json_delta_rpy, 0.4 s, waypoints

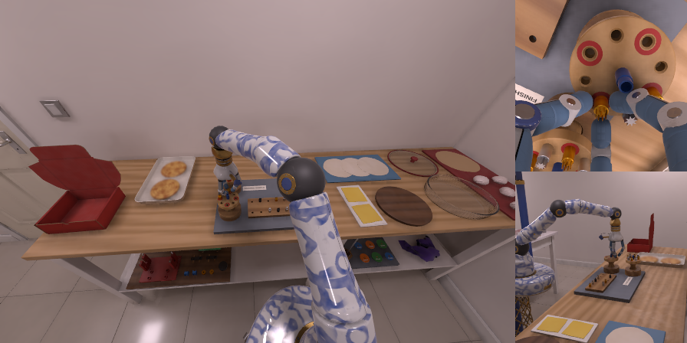R 507 361 136, 1 1 -100, -22 97 1, 18, tips 0 -17 146, 15 8 146, -15 8 146. Base. Camera 23 164 685, 74 11 -66, 15 -99 0

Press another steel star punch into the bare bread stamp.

{"arm": {"position": {"x": -0.6, "y": -7.0, "z": 22.8}, "rotation": {"roll": 0.0, "pitch": 0.0, "yaw": -2.3}, "grip": 0.14, "thumb": {"thumb_x": 0.0, "thumb_y": -0.3, "thumb_z": 0.1}, "index": {"index_x": 0.7, "index_y": 0.2, "index_z": 0.3}, "middle": {"middle_x": -0.7, "middle_y": 0.2, "middle_z": 0.3}}, "base": {"forward": -0.1, "left": -0.1, "turn_left": 0.0}}
